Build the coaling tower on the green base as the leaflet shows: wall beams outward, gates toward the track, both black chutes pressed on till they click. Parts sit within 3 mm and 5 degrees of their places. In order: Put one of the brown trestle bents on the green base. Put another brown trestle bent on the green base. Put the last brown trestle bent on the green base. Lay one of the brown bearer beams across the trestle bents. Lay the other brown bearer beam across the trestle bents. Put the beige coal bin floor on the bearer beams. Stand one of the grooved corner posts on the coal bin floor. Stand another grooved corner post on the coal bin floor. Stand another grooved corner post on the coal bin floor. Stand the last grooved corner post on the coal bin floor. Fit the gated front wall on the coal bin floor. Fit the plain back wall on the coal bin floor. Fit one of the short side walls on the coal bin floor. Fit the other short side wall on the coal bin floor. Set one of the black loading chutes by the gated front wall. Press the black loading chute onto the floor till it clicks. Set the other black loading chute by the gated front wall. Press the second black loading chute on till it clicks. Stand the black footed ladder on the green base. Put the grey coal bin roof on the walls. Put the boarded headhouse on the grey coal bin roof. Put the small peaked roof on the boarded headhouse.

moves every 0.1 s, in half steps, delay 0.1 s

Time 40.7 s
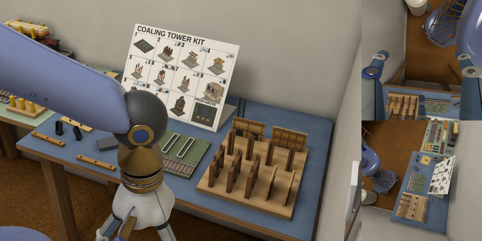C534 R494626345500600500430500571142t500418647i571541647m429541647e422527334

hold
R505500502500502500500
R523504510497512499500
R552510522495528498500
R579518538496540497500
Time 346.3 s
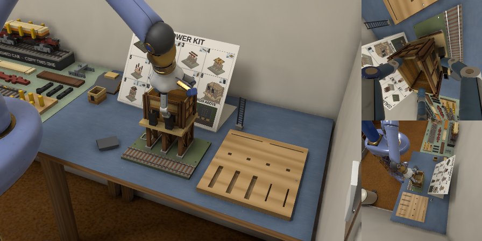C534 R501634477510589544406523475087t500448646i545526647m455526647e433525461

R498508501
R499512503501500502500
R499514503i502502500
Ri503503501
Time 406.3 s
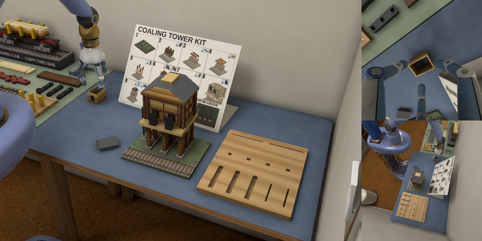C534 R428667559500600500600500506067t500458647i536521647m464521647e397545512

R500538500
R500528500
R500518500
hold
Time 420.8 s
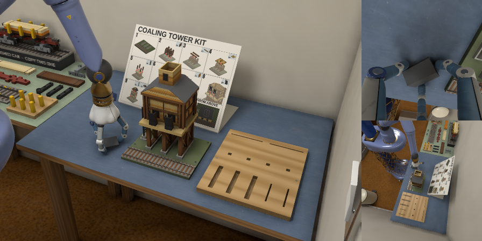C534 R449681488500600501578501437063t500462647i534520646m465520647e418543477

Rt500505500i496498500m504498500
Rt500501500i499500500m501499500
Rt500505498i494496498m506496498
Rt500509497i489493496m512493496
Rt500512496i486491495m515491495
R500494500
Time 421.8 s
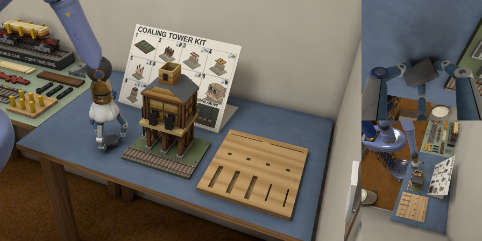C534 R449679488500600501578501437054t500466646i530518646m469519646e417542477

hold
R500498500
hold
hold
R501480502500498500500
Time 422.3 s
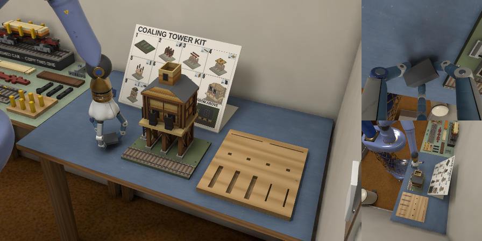C534 R449677488500600501578501437054t500466646i530518646m469518646e416541477

R505458502
R513428500500494500500
R522402502500490500500
R531384504500486500500
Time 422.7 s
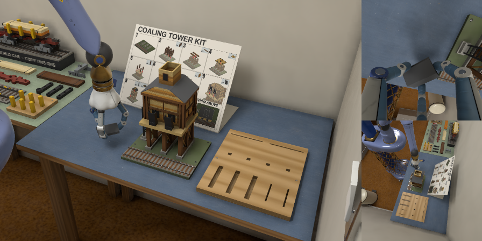C534 R451665488500600501580501440054t500466646i530518646m469518646e412535474

R539378505498484501500
R546378505498480501500
R553378506498478501500
R561382504498476501500
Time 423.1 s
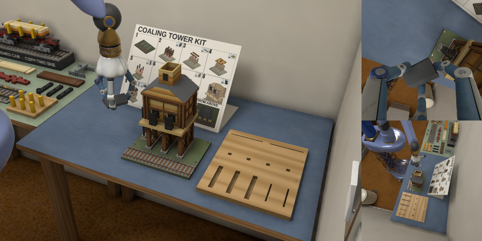C534 R460639489500600501587500452054t500466646i530518646m469518646e403523467

R567384503498472501500
R573390502500468500500
R583400499500464500500
R597420496498458501500
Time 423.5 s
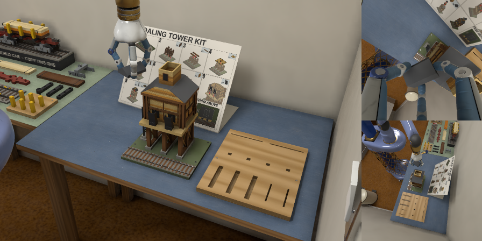C534 R475614489500600501596500472054t500466646i530518646m469518646e404521461

R605442495498456501500
R594476494500460500500
R574504491502468499500
R546514494502480499500
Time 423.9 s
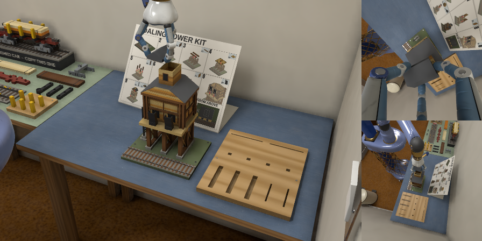C534 R495604488499600499600501502054t500466646i530518646m469518646e418530461

R525514496501490497500
R508508498
R502502499500500500500
R500500500
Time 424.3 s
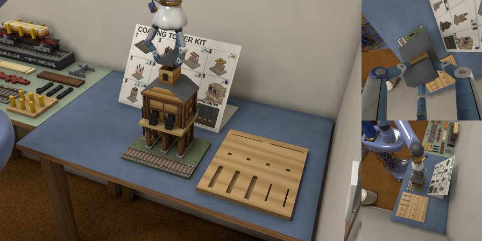C534 R500606487499600500600501509054t500466646i530518646m469518646e424535461

hold
hold
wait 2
R500502500
R500506500
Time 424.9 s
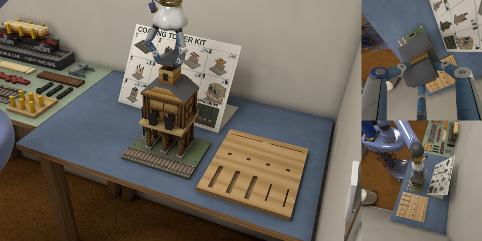C534 R500607487499600500600501509054t500466646i530518646m469518646e424535461

R498508501499500498500
R498508501
R497506499
R500508500
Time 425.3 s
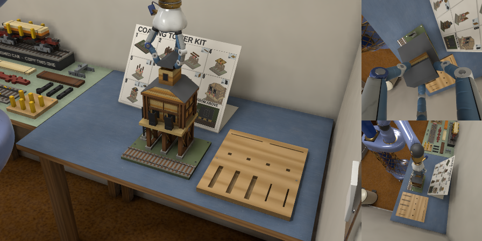C534 R500608487500600499600500509054t500466646i530518646m469518646e423535461

R500506500
R500506500
R500506500
R500508500
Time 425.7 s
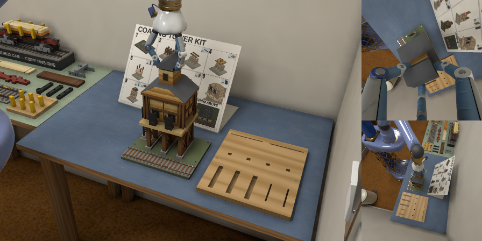C534 R500610487500600499600500509054t500466646i530518646m469518646e423535461

R500506500
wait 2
Rt500505499i494496499m507495499
Rt500499500i499500500m501500500
Ri501500500m499500500
Rt500499500i501501500m499501500
Rt500498500i502501500m498501500
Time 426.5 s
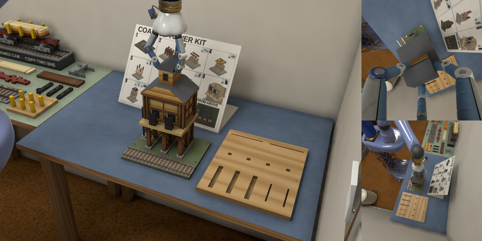C534 R500611487500600499600500509058t500464646i532519646m467520646e424536461

Rt500497500i502501500m498501500
Rt500491500i507504500m493503500
Ri506503500m495503500
Rm496502500
hold
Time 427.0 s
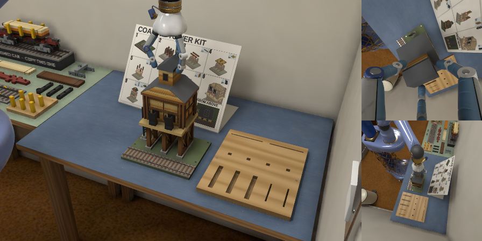C534 R500611487500600499600500509071t500456646i537522646m462522646e424536461

R500490500
R500474500
R497452499
R495428498
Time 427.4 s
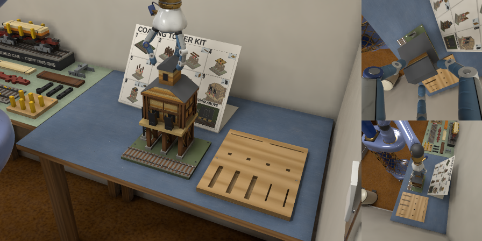C534 R500607487500600499600500509073t500455646i538522646m461522646e423535461

R481412494
R457406486
R444418484
R446440483
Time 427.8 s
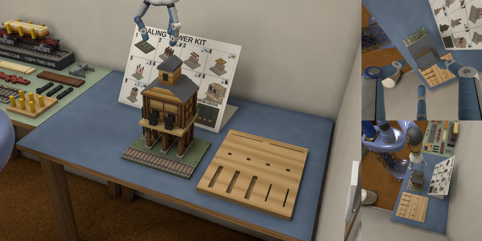C534 R493588485500600500600500509073t500455646i538522646m461522646e418529458

R460466487
R474482493
R487492496
hold
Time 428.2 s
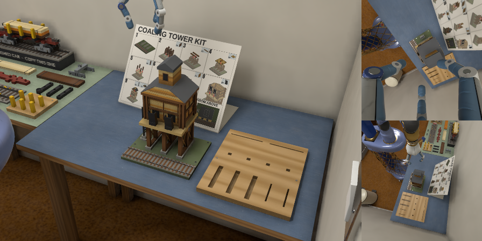C534 R486581483500600500600500509073t500455646i538522646m461522646e409521455

hold
hold
hold
hold
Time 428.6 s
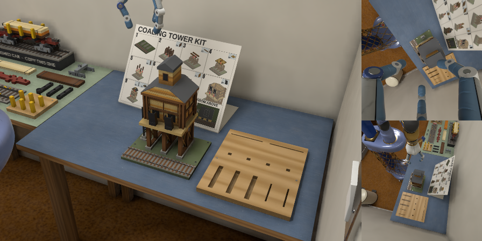C534 R485581483500600499600500509073t500455646i538522646m461522646e409521455

hold
hold
hold
hold
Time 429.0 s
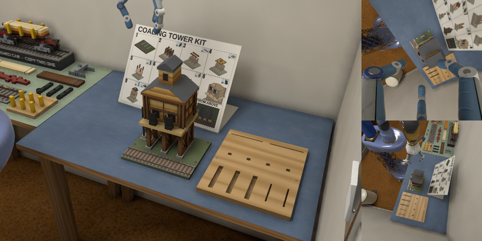C534 R485581483500600499600500509073t500455646i538522646m461522646e409521455

done
